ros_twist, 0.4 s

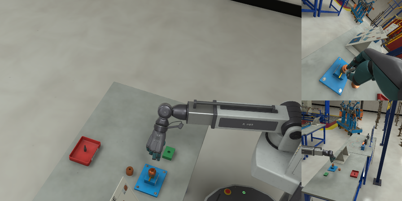R 536 339 973, 0 -1 -100, -19 98 -1, 6, tips 15 37 122, 24 58 122, 6 57 123, -8 28 64, -17 31 56. Camera 158 1345 2378, 29 -66 -70, -88 -47 8

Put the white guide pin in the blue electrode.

twist: {linear: {x: 0.000, y: 0.073, z: -0.024}, angular: {x: 0.00, y: -0.01, z: 0.09}}
gripper: {position: 0.000}
thumb: {thumb_x: 0.000, thumb_y: -0.002, thumb_z: 0.001}
index: {index_x: -0.001, index_y: -0.004, index_z: -0.002}
middle: {middle_x: -0.001, middle_y: -0.003, middle_z: -0.001}
ring: {ring_x: 0.000, ring_y: 0.000, ring_z: 0.000}
little: {little_x: 0.000, little_y: 0.000, little_z: 0.000}
